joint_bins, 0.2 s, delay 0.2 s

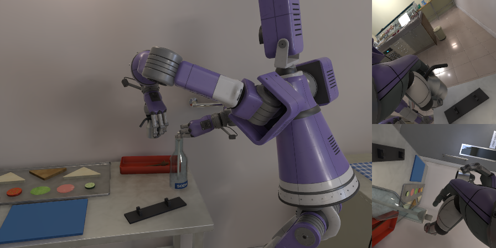R joints 87 17 -98 130 -6 -76 10, 407 123 1036, 90 0 -43, 2 100 3, 28, tips 15 17 124, 15 77 126, 6 44 74, -10 40 66. L joints 142 45 -129 95 -58 111 16, 398 298 1103, -1 0 -100, 92 -40 0, 38, tips 14 -20 124, 20 -75 126, 3 -72 125, -13 -67 122. Torso joints 481. Base. Camera -361 1037 1522, 60 -72 -35, -77 -64 2

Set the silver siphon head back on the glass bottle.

116 133 94 123 70 135 134 75 128 128 128 128 128 128 128 128 128 128 128 128 122 110 133 117 146 120 150 63 128 128 128 128 128 128 128 128 128 128 128 128 128 128 128 128
